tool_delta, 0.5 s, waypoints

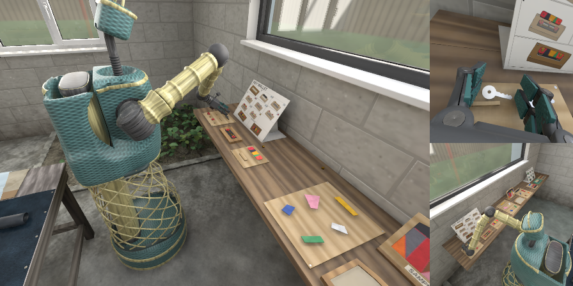R 95 696 1450, 80 59 9, 11 1 -99, 64. Base. Camera 733, 1 57 82, 100 -1 0

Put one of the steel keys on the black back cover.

R500500499500498499489 B500500500
